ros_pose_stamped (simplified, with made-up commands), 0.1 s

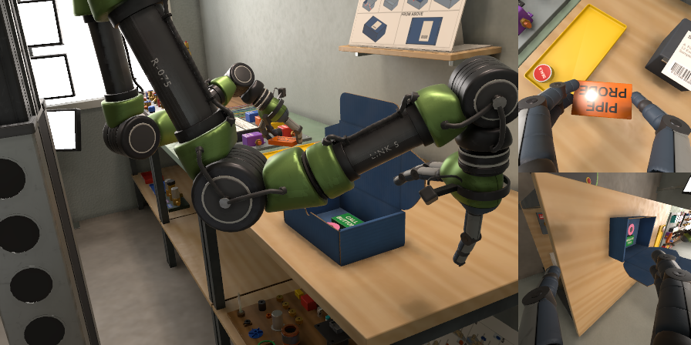R 494 -330 968, 0 69 -72, -16 71 68, 126, tips 0 -75 146, 12 74 147, -12 74 147. L 537 396 921, 42 38 -82, 59 -81 -7, 76, tips 0 46 146, 12 -43 147, -12 -50 147. Base. Camera 42 -903 1301, 28 90 -33, 94 -32 -9
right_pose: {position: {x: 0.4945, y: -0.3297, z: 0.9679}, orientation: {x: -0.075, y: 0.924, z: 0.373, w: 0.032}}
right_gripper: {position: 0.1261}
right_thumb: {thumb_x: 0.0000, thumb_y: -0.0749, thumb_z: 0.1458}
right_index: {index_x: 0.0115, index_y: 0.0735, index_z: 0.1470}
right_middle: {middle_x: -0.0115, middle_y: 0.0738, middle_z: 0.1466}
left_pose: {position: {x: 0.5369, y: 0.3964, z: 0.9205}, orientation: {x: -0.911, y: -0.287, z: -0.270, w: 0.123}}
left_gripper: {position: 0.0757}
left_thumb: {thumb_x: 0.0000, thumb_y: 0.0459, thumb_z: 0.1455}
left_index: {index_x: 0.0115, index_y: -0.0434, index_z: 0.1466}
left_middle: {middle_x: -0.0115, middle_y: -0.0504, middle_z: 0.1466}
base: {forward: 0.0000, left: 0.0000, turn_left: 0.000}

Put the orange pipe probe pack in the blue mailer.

right_pose: {position: {x: 0.4944, y: -0.3297, z: 0.9680}, orientation: {x: -0.075, y: 0.924, z: 0.373, w: 0.032}}
right_thumb: {thumb_x: 0.0000, thumb_y: -0.0749, thumb_z: 0.1449}
right_index: {index_x: 0.0115, index_y: 0.0741, index_z: 0.1472}
right_middle: {middle_x: -0.0115, middle_y: 0.0737, middle_z: 0.1467}
left_pose: {position: {x: 0.5157, y: 0.3150, z: 0.9230}, orientation: {x: -0.937, y: -0.185, z: -0.284, w: 0.089}}
left_gripper: {position: 0.0610}
left_thumb: {thumb_x: 0.0000, thumb_y: 0.0369, thumb_z: 0.1453}
left_index: {index_x: 0.0115, index_y: -0.0347, index_z: 0.1457}
left_middle: {middle_x: -0.0115, middle_y: -0.0430, middle_z: 0.1466}
base: {forward: -0.0001, left: 0.0001, turn_left: 0.000}
